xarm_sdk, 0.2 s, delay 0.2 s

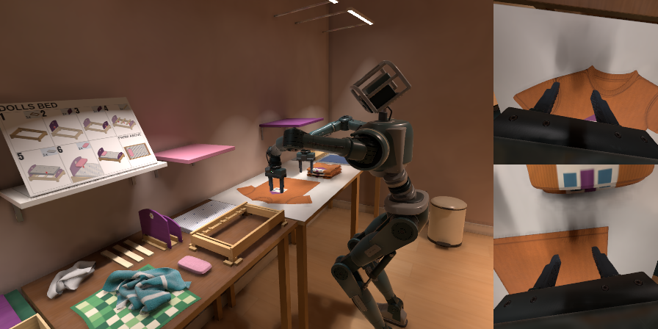R 495 -139 860, -1 0 -100, -99 -12 1, 60. L 490 239 857, -2 0 -100, 99 -12 -2, 60. Base. Camera -254 1430 1362, 60 -76 -25, -80 -60 -7
right.set_servo_cartesian([495.1, -139.4, 860.3, 179.5, -0.1, -82.9])
right.set_gripper_position(460)
left.set_servo_cartesian([489.8, 239.3, 856.9, -179.1, -0.1, 82.9])
left.set_gripper_position(462)
base.move(0.0, 0.0, 0.0)

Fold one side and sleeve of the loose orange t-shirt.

right.set_servo_cartesian([500.5, -145.5, 827.8, 179.7, 0.2, -90.0])
left.set_servo_cartesian([498.9, 236.4, 830.0, -179.4, 0.0, 90.1])
base.move(-0.1, 0.0, 0.0)
